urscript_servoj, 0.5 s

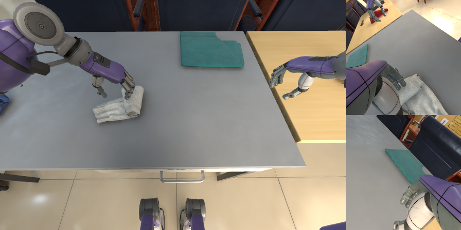R joints 17 111 -7 117 -86 23 -173, 468 -342 852, 0 -1 -100, 91 41 -1, 37, tips 15 21 124, 21 72 125, 4 73 125, -12 72 121. L joints 91 58 -57 111 92 -78 -36, 458 184 839, -2 17 -99, -12 98 17, 52, tips 15 -13 124, 22 -80 125, 4 -80 125, -12 -81 122. Torso joints 328. Base. Head 0 60. Camera 180 0 1191, 50 0 -87, 0 -100 0
servoj([0.2888, 1.9446, -0.1195, 2.0493, -1.5050, 0.4014, -3.0279]) # right
rq_move(158) # right
set_thumb([0.015, 0.021, 0.124]) # right
set_index([0.021, 0.072, 0.125]) # right
set_middle([0.004, 0.073, 0.125]) # right
set_ring([-0.012, 0.072, 0.121]) # right
servoj([1.5854, 1.0104, -1.0003, 1.9354, 1.6056, -1.3595, -0.6322]) # left
rq_move(116) # left
set_thumb([0.015, -0.013, 0.124]) # left
set_index([0.022, -0.080, 0.125]) # left
set_middle([0.004, -0.080, 0.125]) # left
set_ring([-0.012, -0.081, 0.122]) # left
set_torso([0.328])
set_base([0.000, 0.000, 0.0000])
set_head([-0.0012, 1.0493])

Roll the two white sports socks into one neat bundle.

servoj([0.2906, 1.9449, -0.1203, 2.0498, -1.5040, 0.4019, -3.0283]) # right
rq_move(157) # right
set_thumb([0.015, 0.020, 0.124]) # right
set_index([0.021, 0.073, 0.125]) # right
servoj([1.7021, 0.9267, -1.0520, 1.9118, 1.5855, -1.4600, -0.5633]) # left
rq_move(115) # left
set_thumb([0.015, -0.014, 0.124]) # left
set_index([0.021, -0.080, 0.126]) # left
set_middle([0.004, -0.080, 0.126]) # left
set_ring([-0.013, -0.080, 0.121]) # left
set_head([-0.0012, 1.0468])
